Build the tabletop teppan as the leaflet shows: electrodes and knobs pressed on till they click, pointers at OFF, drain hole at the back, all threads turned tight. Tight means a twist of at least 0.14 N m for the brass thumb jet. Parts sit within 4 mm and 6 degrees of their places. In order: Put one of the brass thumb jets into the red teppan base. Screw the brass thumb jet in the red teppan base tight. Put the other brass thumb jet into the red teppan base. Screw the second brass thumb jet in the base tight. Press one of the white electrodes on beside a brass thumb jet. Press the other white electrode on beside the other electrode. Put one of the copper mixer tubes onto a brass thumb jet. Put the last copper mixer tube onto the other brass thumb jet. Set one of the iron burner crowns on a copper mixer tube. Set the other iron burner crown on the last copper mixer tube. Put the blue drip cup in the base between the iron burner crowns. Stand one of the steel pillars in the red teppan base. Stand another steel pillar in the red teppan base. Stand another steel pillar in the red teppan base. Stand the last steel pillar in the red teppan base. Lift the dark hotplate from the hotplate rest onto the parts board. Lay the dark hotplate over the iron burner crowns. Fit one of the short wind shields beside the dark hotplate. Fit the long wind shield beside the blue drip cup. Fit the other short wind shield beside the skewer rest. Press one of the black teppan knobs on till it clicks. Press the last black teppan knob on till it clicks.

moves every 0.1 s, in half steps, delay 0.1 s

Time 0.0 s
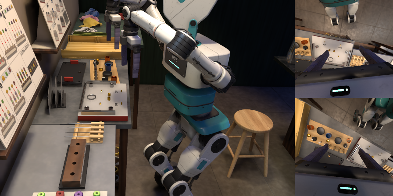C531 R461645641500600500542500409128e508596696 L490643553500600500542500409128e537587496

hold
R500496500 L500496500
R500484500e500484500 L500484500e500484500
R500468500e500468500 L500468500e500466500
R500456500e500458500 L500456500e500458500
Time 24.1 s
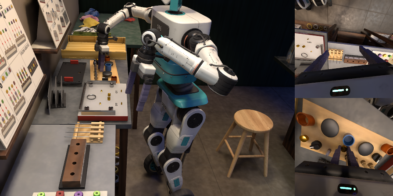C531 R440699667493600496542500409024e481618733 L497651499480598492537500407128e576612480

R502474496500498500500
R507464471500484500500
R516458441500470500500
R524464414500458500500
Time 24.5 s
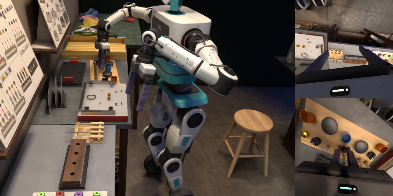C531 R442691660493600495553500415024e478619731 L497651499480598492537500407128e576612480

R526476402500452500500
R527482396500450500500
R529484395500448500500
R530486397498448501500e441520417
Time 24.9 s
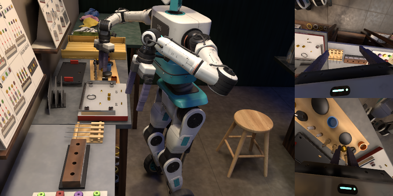C531 R448686637495600494581500441024e464627715 L497651499480598492537500407128e576612480

R530488397498448501500
R530488397500448500500
R530486397499448498500
R530486397497450500500
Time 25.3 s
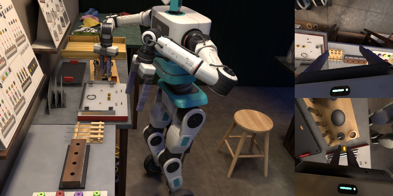C531 R455684614499600492598500478024e453630693 L497651499480598492537500407128e576613480

R530486397498450501500
R530486397498448501500
R530486397498448501500
R530488397498448501500
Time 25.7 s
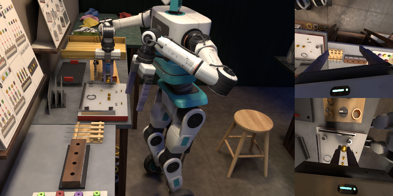C531 R461681591501600492598500518024e449629669 L497651499480598492537500407128e576613480

R527488396500448500500
R519492395499448498500
R507500397497450500500
R483514406497454503500
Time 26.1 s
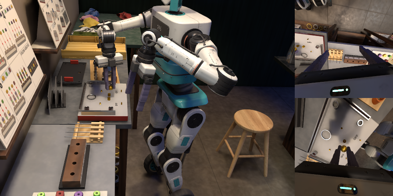C531 R466679568505600494583499555024e452626645 L497651499480598492537500407128e576613480

R461526419497462503500
R447532447497478500500
R450532476497492500500
R468520495497498503500
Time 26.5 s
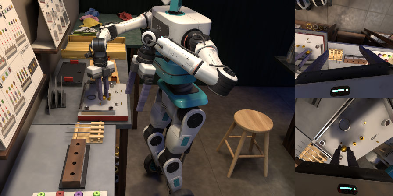C531 R457686556507600495571499571024e456625634 L497651499480598492537500407128e576613480

R487506500
hold
hold
R498506501
R498514501502500499500
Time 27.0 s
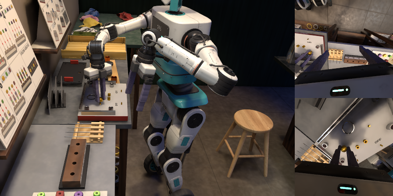C531 R455686556506600494571500571024e456626634 L497651499480598492537500407128e576612480

R498520501
R500522500
R500514500
hold
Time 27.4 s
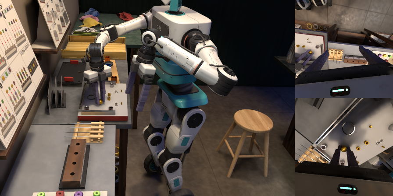C531 R455691556507600495571499571024e457628634 L497651499480598492537500407128e576612480

hold
R500500500501544502500e497496503
R498502501504588502500
R498502501504602502500
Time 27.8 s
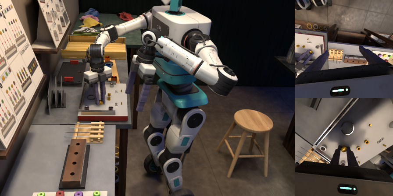C531 R455691556504600494585500552024e456628635 L497651499480598492537500407128e576612480

R498502501506602501500
R498502501507602499500
R498502501506604498500
R498502501505604496500e508506488
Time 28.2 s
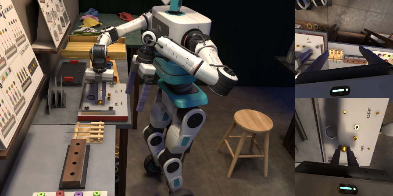C531 R455691556499600497594500467024e458630633 L497651499480598492537500407128e576612480

R498502501505602496500
R498502501505602496500
R498502501502604496500
R498502501500604497500e504510499
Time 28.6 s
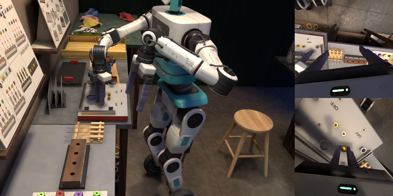C531 R455691556500600500552500414024e460632630 L497651499480598492537500407128e576612480

R498502501500602500500
R500502500500602500500
R500502500499604498500
R500502500499604498500
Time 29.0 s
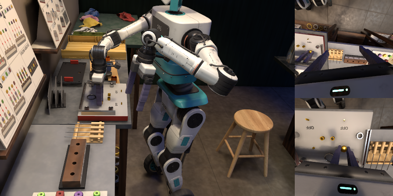C531 R455691556500600500476500403024e462635630 L497651499480598492537500407128e576612480

R500502500500602500500e506512498
R500502500500602500500
R500502500500596500500
R500502500500558500500
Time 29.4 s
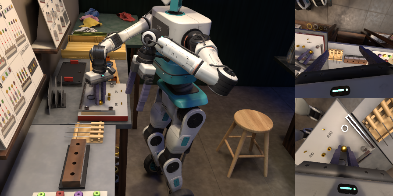C531 R455691556500600500414500449024e464639629 L497651499480598492537500407128e576613480

R500502500500520500500
hold
hold
R500502500499498498510
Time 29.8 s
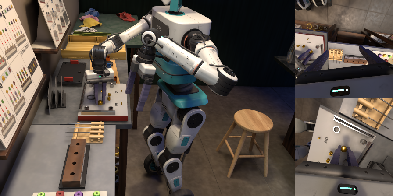C531 R455691556499600500407499465024e464639629 L497651499480598492537500407128e576613480

hold
R498502501500500500500
hold
hold
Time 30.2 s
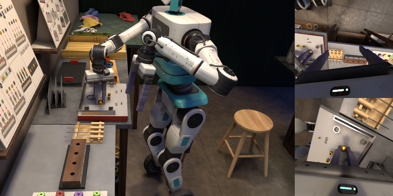C531 R454691556500600500407499464034e464639629 L497651499480598492537500407128e576613480

hold
R502498499500492500500
R502500499500454500500
R500500497500414500500
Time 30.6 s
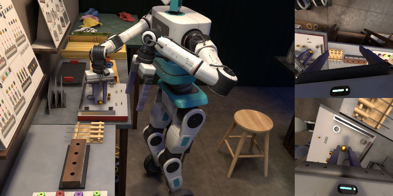C531 R455691556500600500409500457034e464639629 L497651499480598492537500407128e576613480

R499500498500398500500e488478504
R502500499500394500500
R500500500500394500500
R500500500498394501500
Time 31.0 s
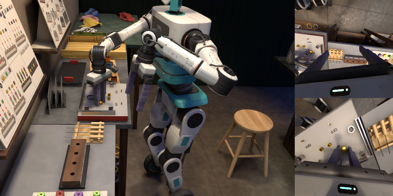C531 R455691556500600500466500406034e462635630 L497651499480598492537500407128e576612480

R500500500500394500500
R500500500500394500500e491480502
R502498499500394500500
R500500500500394500500
